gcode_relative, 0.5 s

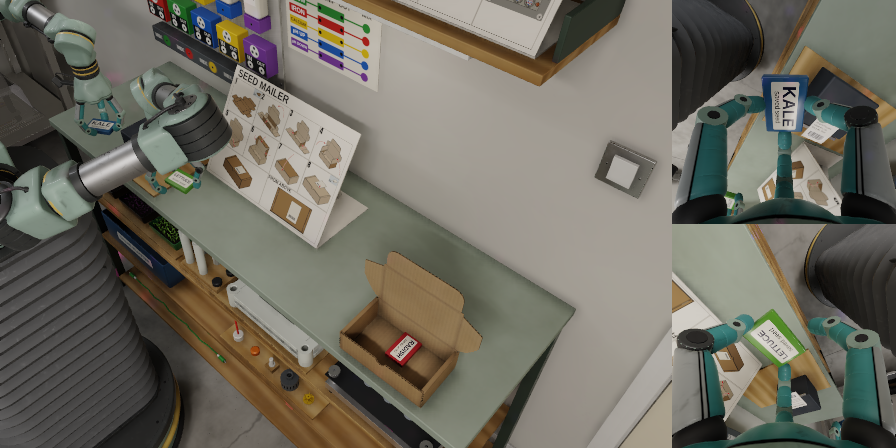R 399 -156 168, 0 -1 -100, -50 87 -1, 73, tips 0 -47 147, 34 19 146, -41 25 147. L 400 145 168, 0 0 -100, 50 86 0, 47, tips 0 34 146, 28 -16 146, -25 -13 146. Base. Camera -111 -1128 1106, 51 47 -72, 68 -73 0

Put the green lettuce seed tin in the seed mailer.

T1 G91 G1 X0.2 Y1.2 Z0.1 A-0.1 B0.0 C0.0 S52.7
T1 M100 (thumb) 0.0 4.0 -0.6
T1 M100 (index) -4.0 -2.6 -0.8
T1 M100 (middle) 5.6 -3.6 -1.1
T2 G91 G1 X0.3 Y1.3 Z-0.3 A0.0 B0.0 C0.0 S32.3
M100 (base) -1.9 -24.5 0.0
